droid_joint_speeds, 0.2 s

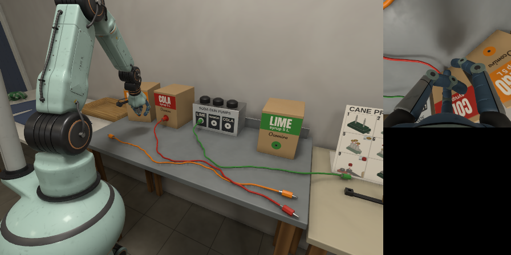R joints -19 18 118 4 17 -15, 466 175 117, 31 16 -94, 82 46 35, 26, tips 0 28 103, 14 9 147, -15 9 146. Torso joints 286. Base. Camera -274 -561 532, 78 45 -44, 49 -87 -2

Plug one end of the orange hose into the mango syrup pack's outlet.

[-0.09, -0.12, 0.18, 0.62, 0.03, -1.17, 0.82, 0.000, 0.000, 0.000, 0.000, 0.000, 0.000, 0.000, 0.000, 0.000, 0.000, 0.000, 0.000, 0.00]
